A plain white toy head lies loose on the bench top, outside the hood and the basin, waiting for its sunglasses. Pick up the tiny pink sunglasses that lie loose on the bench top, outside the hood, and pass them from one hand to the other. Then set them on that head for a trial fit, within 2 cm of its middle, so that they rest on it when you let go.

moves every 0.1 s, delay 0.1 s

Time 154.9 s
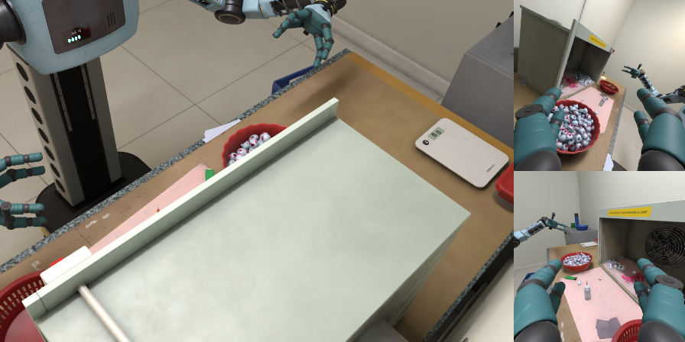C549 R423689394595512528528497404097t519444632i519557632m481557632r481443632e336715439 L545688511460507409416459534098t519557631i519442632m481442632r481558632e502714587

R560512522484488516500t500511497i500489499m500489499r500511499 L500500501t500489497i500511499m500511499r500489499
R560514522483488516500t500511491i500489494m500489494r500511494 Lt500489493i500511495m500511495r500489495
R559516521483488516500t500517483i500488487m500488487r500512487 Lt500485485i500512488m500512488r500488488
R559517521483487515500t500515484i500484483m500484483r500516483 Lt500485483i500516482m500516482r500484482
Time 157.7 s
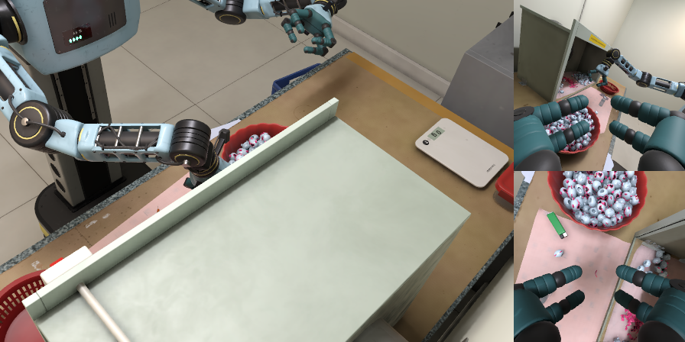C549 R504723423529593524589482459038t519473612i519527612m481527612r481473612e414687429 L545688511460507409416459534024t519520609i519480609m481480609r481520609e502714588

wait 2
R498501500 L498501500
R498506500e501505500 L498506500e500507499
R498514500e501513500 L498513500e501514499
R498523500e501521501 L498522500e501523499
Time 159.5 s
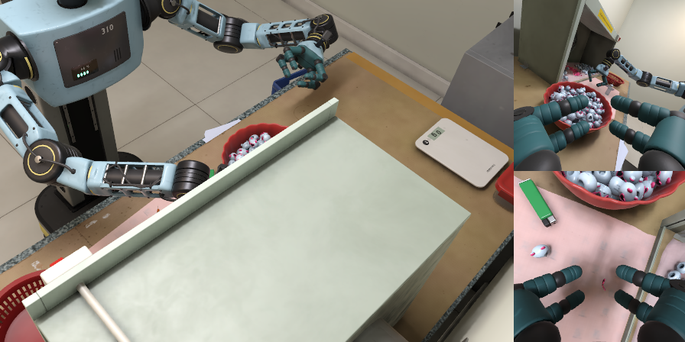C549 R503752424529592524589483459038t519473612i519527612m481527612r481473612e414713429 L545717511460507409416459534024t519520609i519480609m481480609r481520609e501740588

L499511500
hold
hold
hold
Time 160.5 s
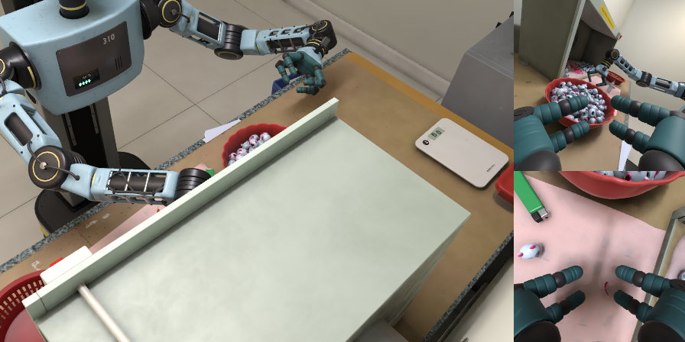C549 R504758423527593523588485455035t519474611i519526611m481526611r481474611e416718431 L545721511460507409416459534024t519520609i519480609m481480609r481520609e502746588

R503519498499513509500t500504499i500497499m500497499r500503499
R501514498499510507500i500496499m500496499r500504499
R500509499t500503499i500495498m500495498r500505498
Rt500501500i500499500m500499500r500501500
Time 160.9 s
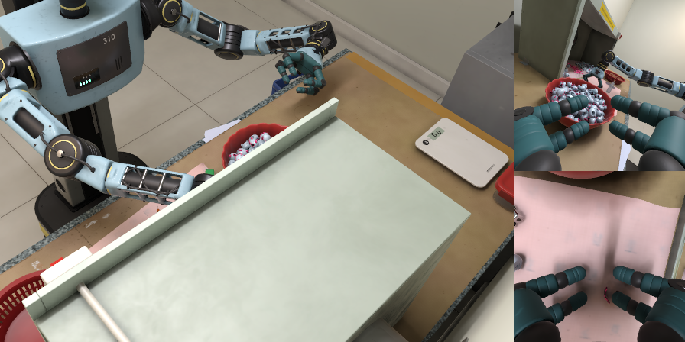C549 R506764422520596519582494443028t519478609i519523609m481523609r481477609e422716436 L545721511460507409416459534024t519520609i519480609m481480609r481520609e502746588

hold
R498500500500501500500i500501501m500501501r500499501
hold
hold
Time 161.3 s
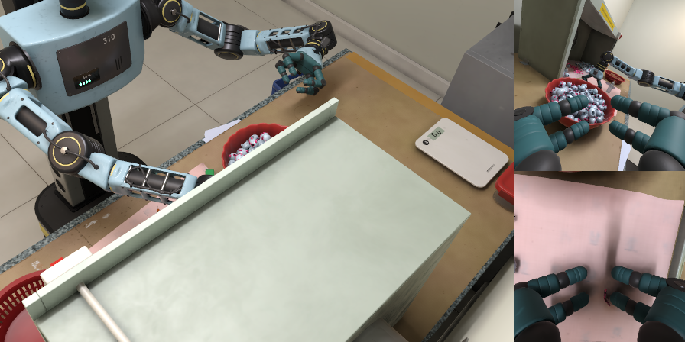C549 R506765422519596518580495441026t519479609i519521609m481521609r481479608e424715438 L545721511459507409416459534024t519520609i519480609m481480609r481520609e501746588

R498503501
R498505501
R498506501
Rr500498502
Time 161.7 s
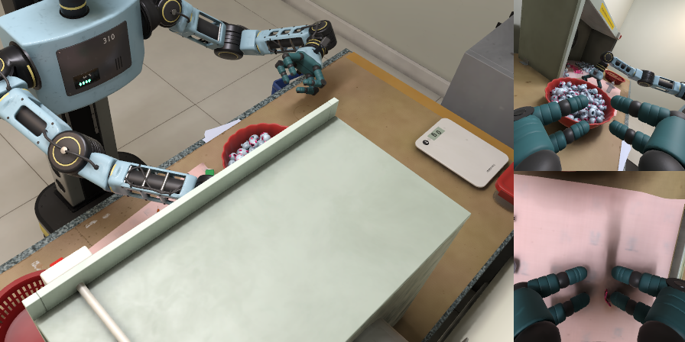C549 R506766422519597518580495440026t519479609i519521609m481521609r481480608e424716438 L545721511459507409416459534024t519520609i519480609m481480609r481520609e501746588

Rr500498503
Rm500499500r500497503
Rr500497504
Rm500499501
R499504500r500496505
R499501501500498500500
R499498502499496501500r500495505
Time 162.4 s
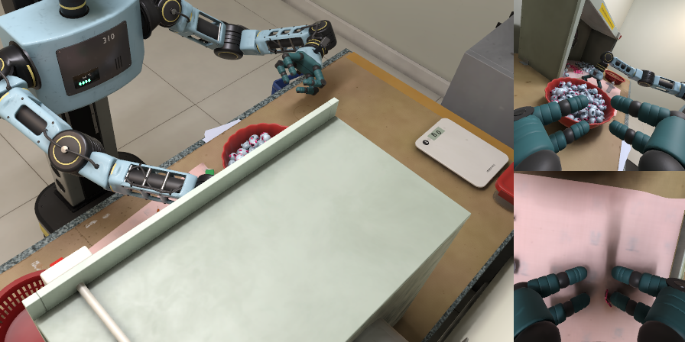C549 R506766422519597518580495440026t519479609i519521609m481521609r481481607e424715438 L545721511459507409416459534024t519520609i519480609m481480609r481520609e502746588

R497498503498495503500r500495505
R495498503497494503500r500495505
R493499503497494504500r500495504
R492500503497494504500
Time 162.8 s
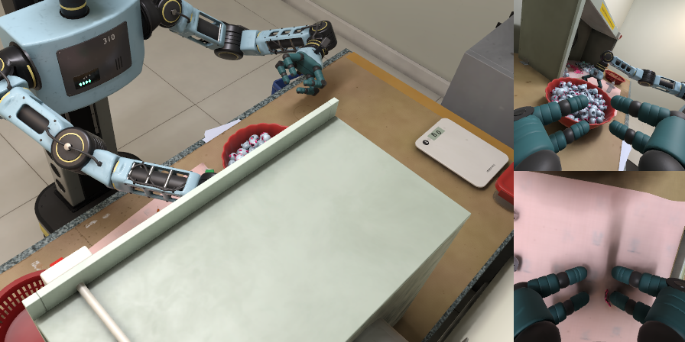C549 R506765422515597516583497444026t519479609i519521609m481521610r481479610e425714439 L545721511459507409416459534024t519520609i519480609m481480609r481520609e502746588

R493501502
R495501501498497501500r500497501
R497501501
Rr500498501
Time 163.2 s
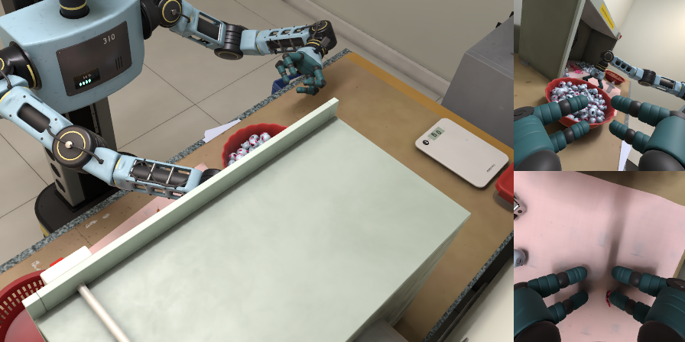C549 R504765423511598514586498448026t519479609i519521609m481521610r481478611e425714440 L545721511460507409416459534024t519520609i519480609m481480609r481520609e502746588

R498500501500500500500r500498500
Rr500499500
hold
Rr500499500
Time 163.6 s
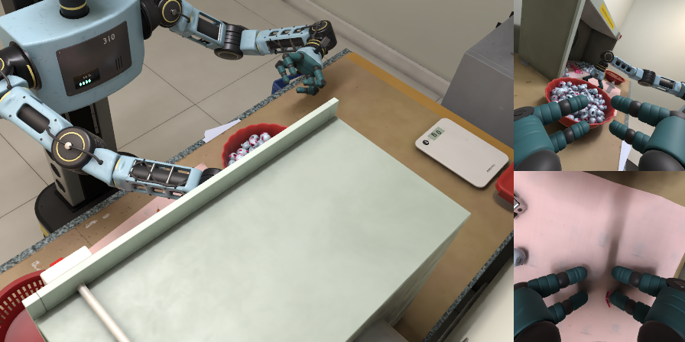C549 R504765423511598514586498449026t519479609i519521609m481521610r481477610e425714439 L545721511459507409416459534024t519520609i519480609m481480609r481520609e501746588

Rt500504500i500496500m500496499r500504499
R498500500t500503498i500495497m500495497r500506496
Rt500507496i500489493m500489493r500513492
Rt500510493i500484489m500484489r500517488
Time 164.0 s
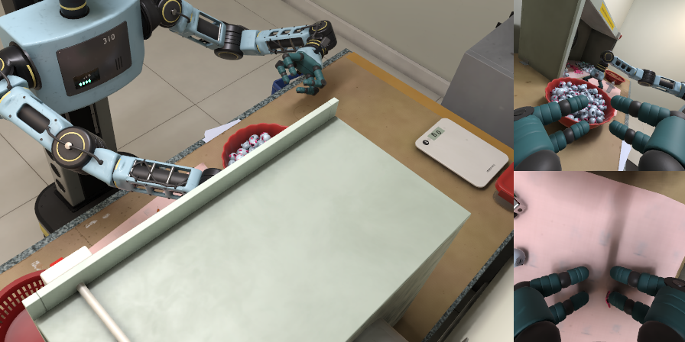C549 R504766423511598514586498449021t519481609i519519609m481518609r481480609e425714439 L545721511459507409416459534024t519520609i519480609m481480609r481520609e502746588

Rt500498502i500502502m500502502r500499502
R497500501500500501500t500497503i500506506
R495501501499500502500r500492507
R493501502499501503500i500504503r500496503
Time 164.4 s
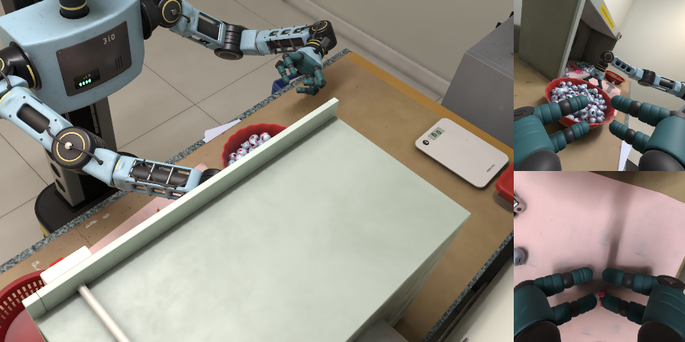C549 R504766423511598514586498449013t519484608i519513606m481513606r481487606e425714439 L545721511459507409416459534024t519520609i519480609m481480609r481520609e501746588

R492501503498502503500
R491501504
R491501504498502502500
R492500504
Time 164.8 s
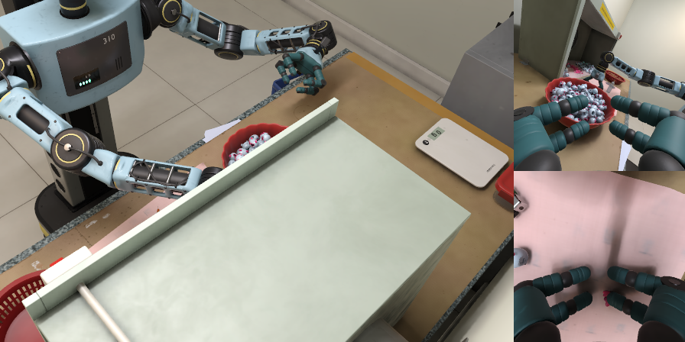C549 R502766423508599512585499447018t519483609i519517609m481517609r481483609e424715438 L545721511459507409416459534024t519520609i519480609m481480609r481520609e501746588

R492500504498501501500
R492500503499501501500
R492500503499501501500
R494500502499501501500
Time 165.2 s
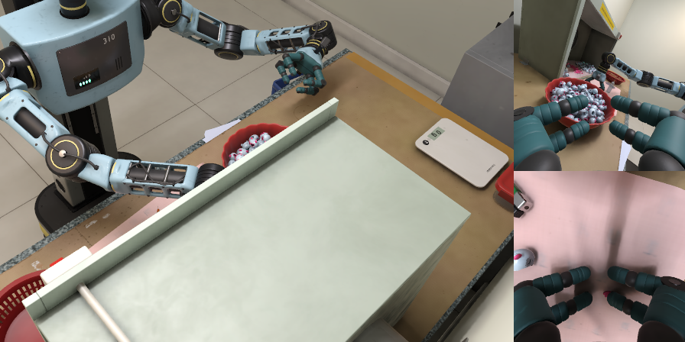C549 R500766424507599510584499447018t519483609i519517609m481517609r481483609e422718436 L545721511459507409416459534024t519520609i519480609m481480609r481520609e502746588

hold
R501500500
R504499498r500499501
hold
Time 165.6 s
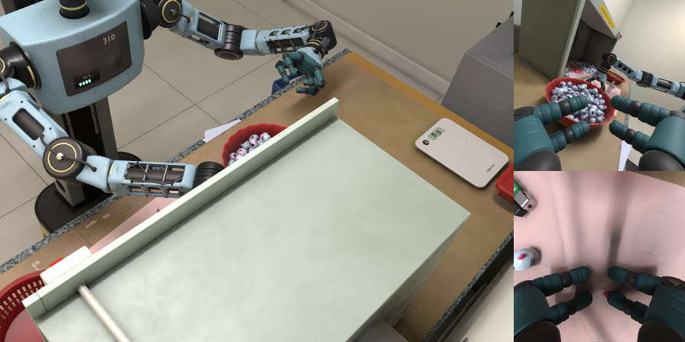C549 R499766425506599509584500446018t519483609i519517609m481517609r481484609e421718435 L545721511459507409416459534024t519520609i519480609m481480609r481520609e502746588

R502499498
hold
hold
hold
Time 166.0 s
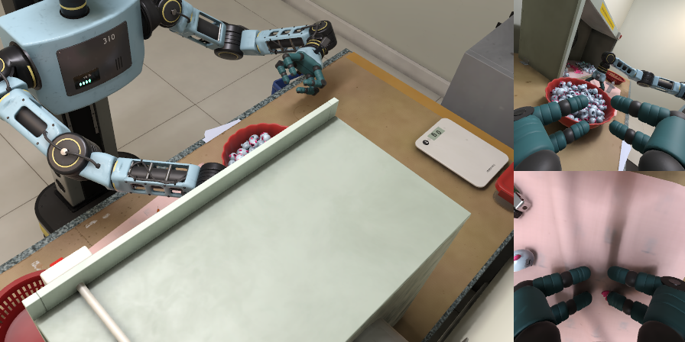C549 R501766424506599509584500446018t519483609i519517609m481517609r481483609e423717437 L545721511460507409416459534024t519520609i519480609m481480609r481520609e502746588

hold
R498497500
R498495500500499500500
R499495500500494500500
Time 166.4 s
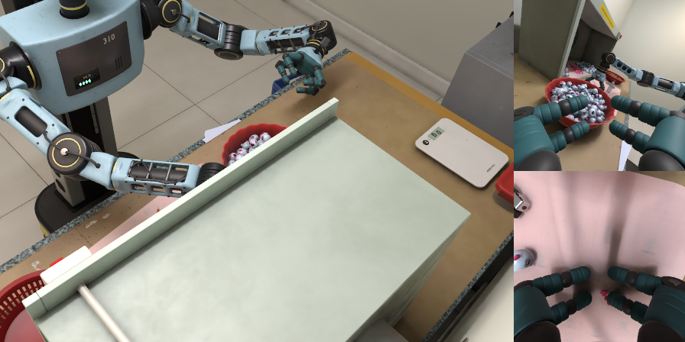C549 R501766424506599509584500446018t519483609i519517609m481517609r481483609e423717437 L545721511459507409416459534024t519520609i519480609m481480609r481520609e501746588

R499496499500487500500r500500499
R499498499499482500500
R499499498499479500500
R499499498499479500500
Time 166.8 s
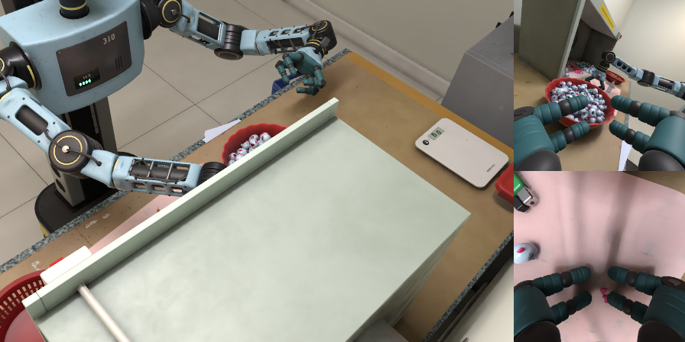C549 R501765424505599509589500455018t519483609i519517609m481517609r481483609e424715438 L545721511460507409416459534024t519520609i519480609m481480609r481520609e501746588

R499499498499480501500
R499499498499485500500
hold
hold
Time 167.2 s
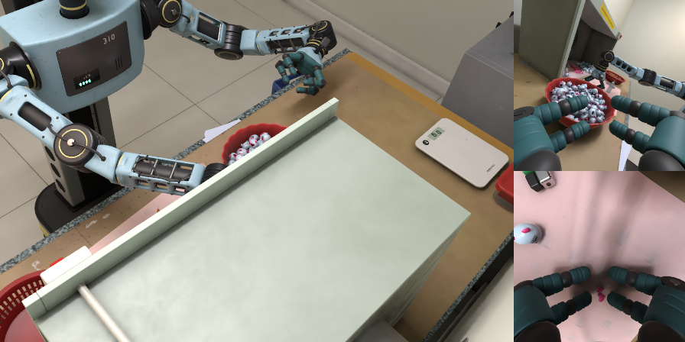C549 R501765423502600509597500475018t519483609i519517609m481517609r481483609e426713441 L545721511460507409416459534024t519520609i519480609m481480609r481520609e501746588

hold
hold
hold
R497503501500497500500
R497506501499494501500
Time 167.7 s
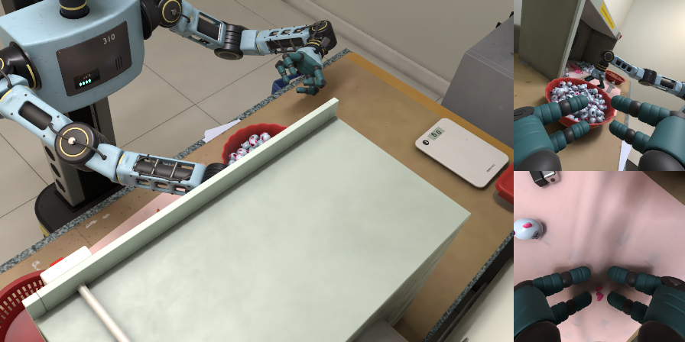C549 R501765423502600509598500478018t519483609i519517609m481517609r481483609e427713441 L545721511459507409416459534024t519520609i519480609m481480609r481520609e501746588

R497508501499493501500
R498507501499494500500
R498505501500496500500
Rm500500501r500500501
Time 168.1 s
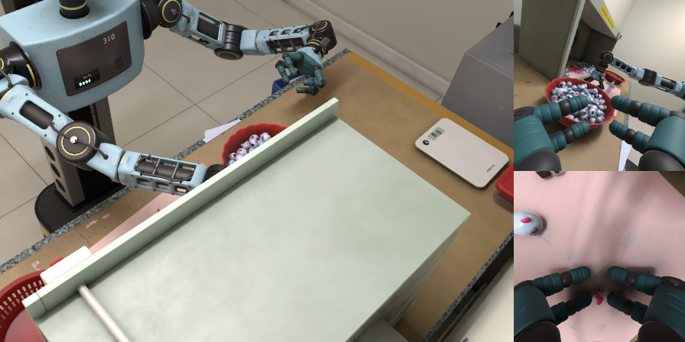C549 R501767423501600508599500484018t519483609i519517609m481517608r481483608e427713442 L545721511459507409416459534024t519520609i519480609m481480609r481520609e501746588

hold
Rm500501502r500500502
Rm500501503
Rr500500503
R498503500
R498501500m500502503
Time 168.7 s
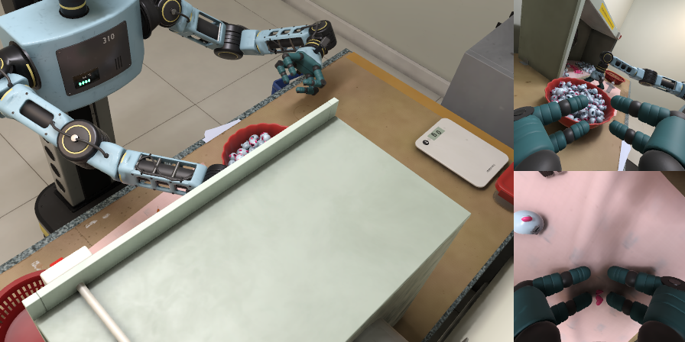C549 R501767423501600508599500486018t519483609i519517609m481516608r481483608e428713442 L545721511459507409416459534024t519520609i519480609m481480609r481520609e502746588

R498498500m500502503
R498498499
R498498499502501499500
R498499499m500502502
hold
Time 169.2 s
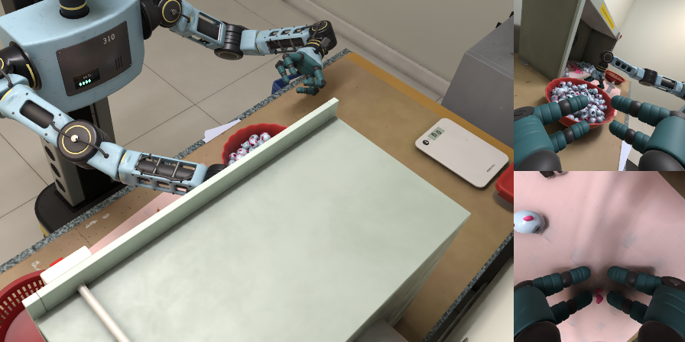C549 R501766423501600508599500486018t519483609i519517609m481517610r481483610e427712442 L545721511460507409416459534024t519520609i519480609m481480609r481520609e502746588

hold
hold
R497501500500501500500m500501501
R497501500499501500500m500501500r500499500
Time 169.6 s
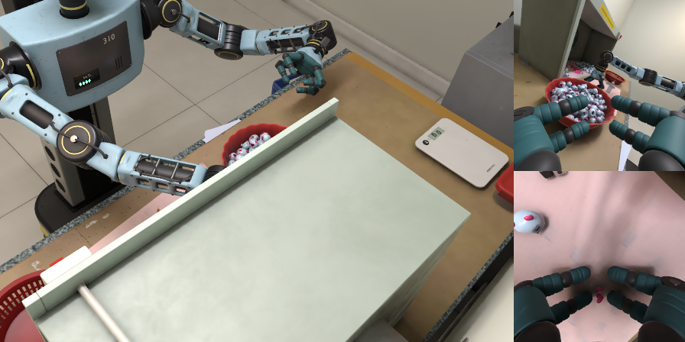C549 R501766422502600509599500485018t519483609i519517609m481517610r481483610e427712442 L545721511460507409416459534024t519520609i519480609m481480609r481520609e502746588

hold
Rr500499499
Rm500501500
hold
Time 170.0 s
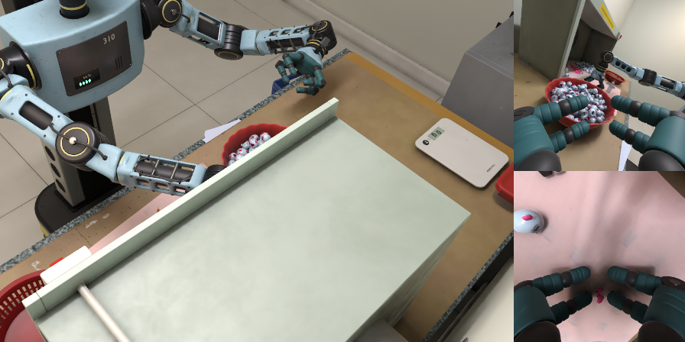C549 R501766422502600508599500484018t519483609i519517609m481518609r481483609e427713441 L545721511459507409416459534024t519520609i519480609m481480609r481520609e502746588

hold
Rt500505500i500495500m500495500r500505500
hold
Rt500505500i500495500m500495500r500505500
R498500501t500505500i500495500m500495500r500505500
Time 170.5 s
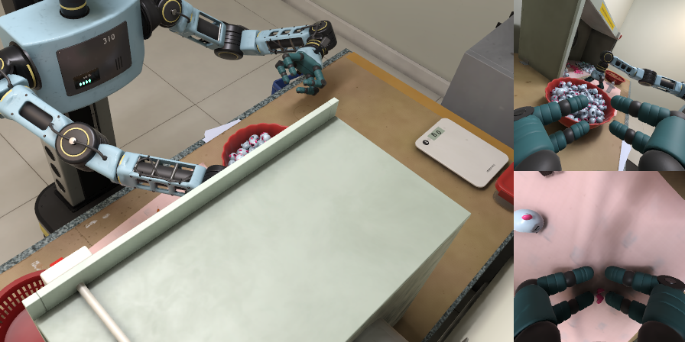C549 R501767422502600508599500484010t519487609i519513609m481514609r481486609e427713441 L545721511459507409416459534024t519520609i519480609m481480609r481520609e502746588

Rt500505500i500495500m500495500r500505500
Rt500505500i500495500m500495500r500505500
Rt500505500i500495500m500495500r500505500
Rt500505500i500495500m500495500r500505500
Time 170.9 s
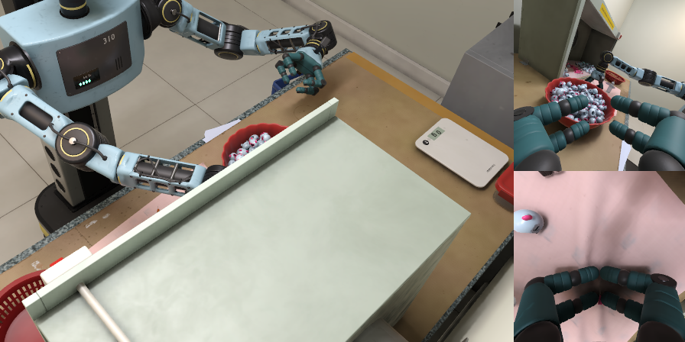C549 R501767422502600508599500484000t519493609i519508609m481509609r481491609e427713441 L545721511459507409416459534024t519520609i519480609m481480609r481520609e502746588

Rt500505500i500495500m500501500r500500499
Rt500506499i500494499m500501499r500500499
Ri500493498
Rt500502497i500496496m500497499r500503499
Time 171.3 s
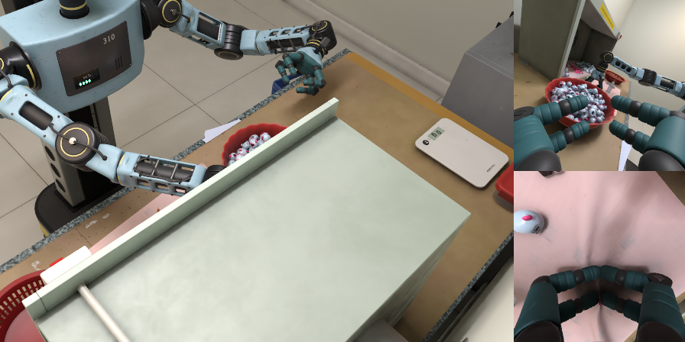C549 R501767422502600508599500484000t519496611i519507612m481508609r481492609e427713441 L545721511459507409416459534024t519520609i519480609m481480609r481520609e502746588

Rt500503497m500496499
Rr500503499
hold
hold
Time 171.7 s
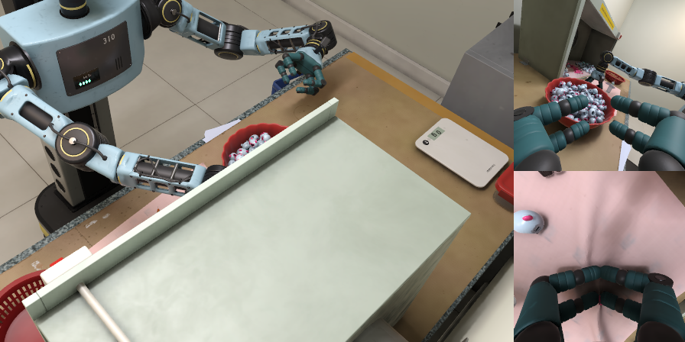C549 R501767422502600508599500484000t519495611i519507611m481508609r481492609e427713441 L545721511459507409416459534024t519520609i519480609m481480609r481520609e501746588

R498496500
R498492500
R498488500
R498487501
R498486501
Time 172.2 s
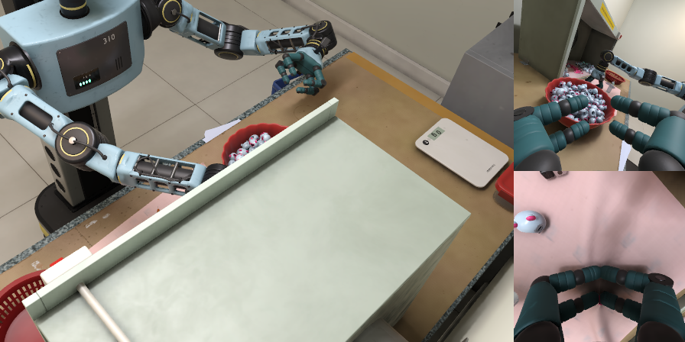C549 R501765422502600508599500484000t519496611i519507611m481508609r481492610e427712441 L545721511459507409416459534024t519520609i519480609m481480609r481520609e502746588

R498487501
R499490501
hold
R498497501
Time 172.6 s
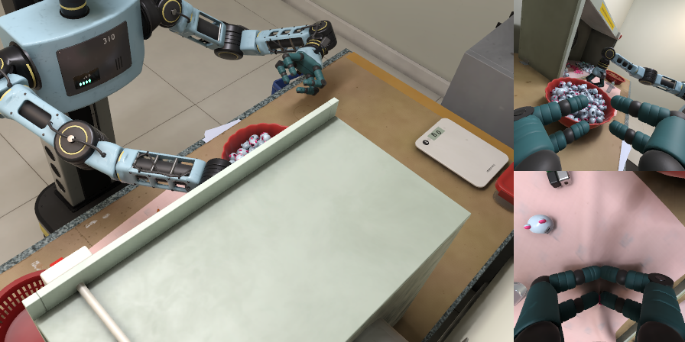C549 R501761422502600508599500484000t519496611i519507611m481508609r481492610e427711441 L545721511459507409416459534024t519520609i519480609m481480609r481520609e501746588

hold
hold
hold
hold
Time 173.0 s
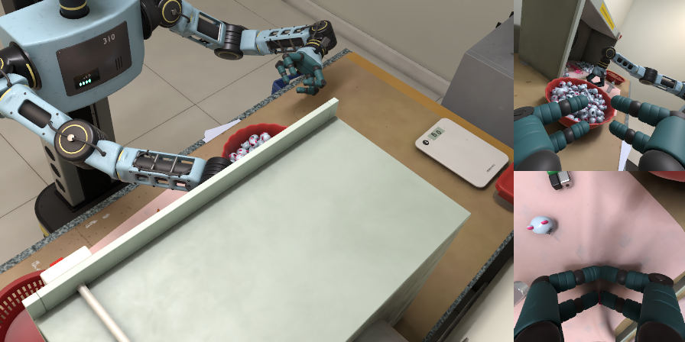C549 R501761422502600508599500484000t519496611i519507611m481508609r481492610e427711441 L545721511459507409416459534024t519520609i519480609m481480609r481520609e501746588

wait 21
R498503500
R498507500
R498511500
R498512501
R498512501
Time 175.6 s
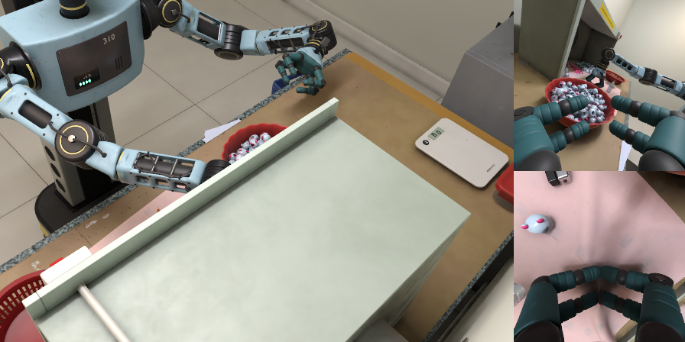C549 R501762422501600508599500484000t519496611i519507611m481507609r481492610e427711441 L545721511459507409416459534024t519520609i519480609m481480609r481520609e501746588

R498511501500499500500
R498508500t500498498i500500498m500501499r500499499
Rt500491499i500508499m500508500r500492500
R498501500500500500500t500488499i500513499m500513500r500487500
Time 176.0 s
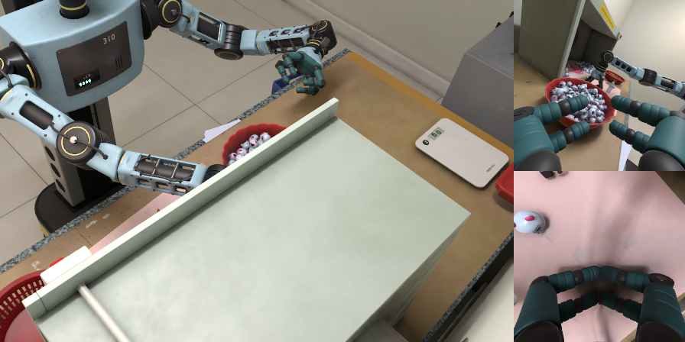C549 R501766422501600509599500485000t519494610i519508610m481508609r481492609e427713442 L545721511460507409416459534024t519520609i519480609m481480609r481520609e501746588

Rt500487500m500512500
Rr500492500
R498500501t500495500
hold
